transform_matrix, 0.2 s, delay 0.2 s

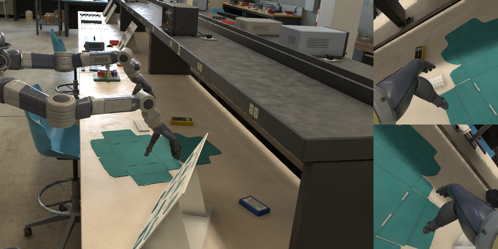R 683 -317 961, -15 -1 -99, 98 10 -15, 96, tips 15 -12 123, 21 106 124, 4 106 125, -13 107 122, -28 104 102. L 707 124 1029, -19 -16 -97, -97 -10 21, 96, tips 15 12 123, 21 -106 124, 4 -106 125, -13 -107 122, -28 -104 102. Base. Camera 233 -1761 1623, 33 88 -33, 94 -33 7
right matrix: -0.098 0.983 -0.154 0.683 0.995 0.097 -0.015 -0.317 0.000 -0.154 -0.988 0.961; gripper: 0.096; thumb: 0.015 -0.012 0.123; index: 0.021 0.106 0.124; middle: 0.004 0.106 0.125; ring: -0.013 0.107 0.122; little: -0.028 0.104 0.102
left matrix: 0.128 -0.973 -0.195 0.707 -0.982 -0.096 -0.163 0.124 0.140 0.212 -0.967 1.029; gripper: 0.096; thumb: 0.015 0.012 0.123; index: 0.021 -0.106 0.124; middle: 0.004 -0.106 0.125; ring: -0.013 -0.107 0.122; little: -0.028 -0.104 0.102
base: 0.000 0.000 0.000

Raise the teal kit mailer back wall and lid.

right matrix: -0.098 0.983 -0.153 0.683 0.995 0.097 -0.015 -0.317 0.000 -0.154 -0.988 0.962
left matrix: 0.109 -0.981 -0.164 0.719 -0.994 -0.103 -0.040 0.080 0.022 0.167 -0.986 0.970
